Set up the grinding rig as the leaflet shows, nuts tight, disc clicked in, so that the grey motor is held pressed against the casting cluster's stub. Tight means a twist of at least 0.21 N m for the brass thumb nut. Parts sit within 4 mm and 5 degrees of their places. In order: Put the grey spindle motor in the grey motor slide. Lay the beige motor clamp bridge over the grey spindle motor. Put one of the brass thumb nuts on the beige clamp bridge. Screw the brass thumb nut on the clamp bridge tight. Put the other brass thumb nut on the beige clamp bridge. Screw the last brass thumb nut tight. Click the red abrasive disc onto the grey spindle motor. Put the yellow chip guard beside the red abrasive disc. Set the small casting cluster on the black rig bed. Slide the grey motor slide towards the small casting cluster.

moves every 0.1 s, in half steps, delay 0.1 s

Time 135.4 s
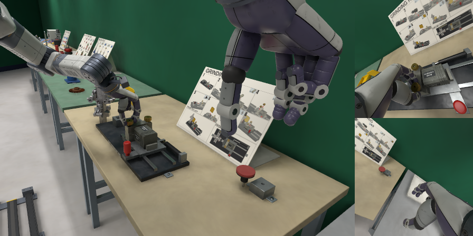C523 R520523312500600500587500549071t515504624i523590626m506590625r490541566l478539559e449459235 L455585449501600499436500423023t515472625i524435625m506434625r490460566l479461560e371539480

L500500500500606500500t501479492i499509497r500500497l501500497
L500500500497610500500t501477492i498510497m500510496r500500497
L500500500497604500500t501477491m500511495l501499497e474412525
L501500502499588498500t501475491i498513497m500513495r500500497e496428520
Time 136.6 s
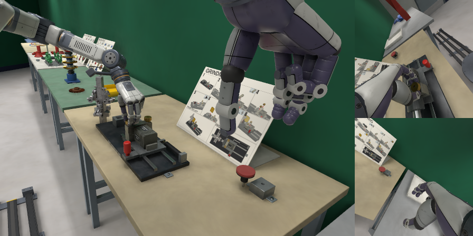C523 R519523312500600500587500549071t515504624i523590626m506590625r490541566l478539559e449459235 L455585449500600500437500578020t515471624i524436625m507435625r490458557l479459552e367514490

L502500499500612500500t499489497m500505498
L502500499500614500500t499490497i499504499
L500500497500616500500i499503499e599524477
L500500497501614502500t498490497e599506477
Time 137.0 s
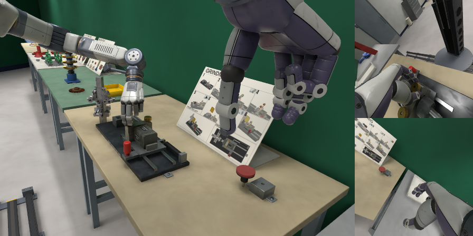C523 R519523313500600499587500549071t515504624i523590626m506590625r490541566l478539559e449459235 L455585449501600499508501600021t515471624i524436625m506435625r490457556l478459551e383521487

L500500497501614502500t499488496i499504498
L500498497501602502500t499494498i500502499m500503499
L500498497501582502500t500500501i500500501m500500501
Lt500502500i500498500m500498500
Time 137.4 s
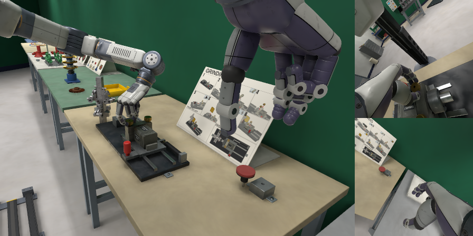C523 R519523313500600499587500549071t515504624i523590626m506590625r490541566l478539559e449459235 L455585449501600498576500565021t515472624i524436625m506435625r490457556l478459551e400523483

L499498498503490503500t499503500i500496500m500496500
L497500500501444502500e469496514
L498502501501410502500i500498500m500498500
L498502501501392502500
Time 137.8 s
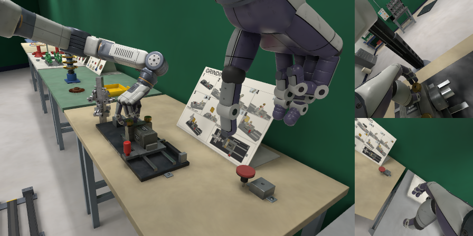C523 R520523312500600500587500549071t515504624i523590626m506590625r490541566l478539559e449459235 L455585448500600499577501564028t515475624i524432625m506432625r490457556l478459551e401523482

L498500501500388500500t500501500r500501502l500501501
L498498501500386500500r500503503l501502503e402476527
L498500501500384500500r500502506l501502505
L499500498500388500500
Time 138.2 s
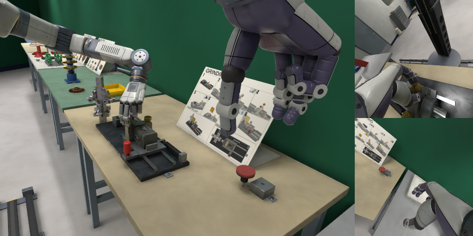C523 R519523313500600500587500549071t515504624i523590626m506590625r490541566l478539559e449459235 L455585449500600500509500600029t515476624i524431625m506431625r490459558l478460552e384520488

L499500498500394500500r500500503
L500500500499402498500r500500502l500500502
L498500501499414498500r500500502
L499500498500428500500r500500502l500500502
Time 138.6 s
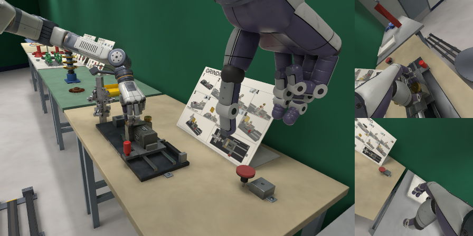C523 R519523312500600500587500549071t515504624i523590626m506590625r490541566l478539559e449459235 L455585449499600500437500578030t515476624i524431625m506431625r490460562l479461556e367514490

L499500498502434499500r500500502l500500502
L500500497502434499500r500500502
L500500497500432500500e480514496
L502498499500432500500r500500501e486534491
